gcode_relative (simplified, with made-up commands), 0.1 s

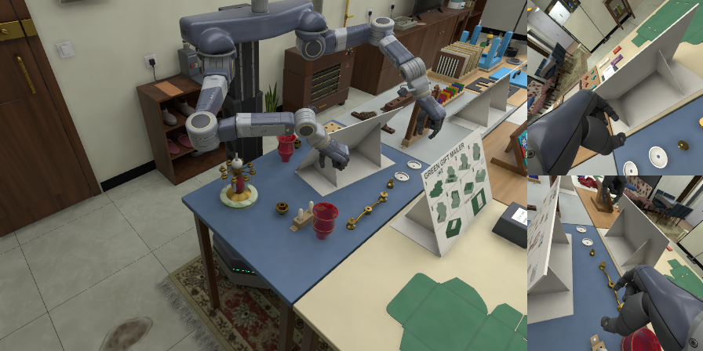R 487 -11 210, -19 14 -97, 62 78 -1, 34, tips 15 13 125, 15 80 125, 7 43 74, -10 40 66, -21 39 60. L 582 359 251, 1 4 -100, -99 -14 -1, 12, tips 15 -28 124, 15 -66 125, 6 -43 74, -10 -40 66, -21 -39 60. Base. Camera 1117 -745 917, -64 45 -63, 58 82 0

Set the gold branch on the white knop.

T1 G91 G1 X15.5 Y15.1 Z-9.9 A-0.4 B-0.3 C-2.7 S34.4
T2 G91 G1 X0.0 Y0.0 Z0.0 A0.0 B0.0 C0.0 S12.5
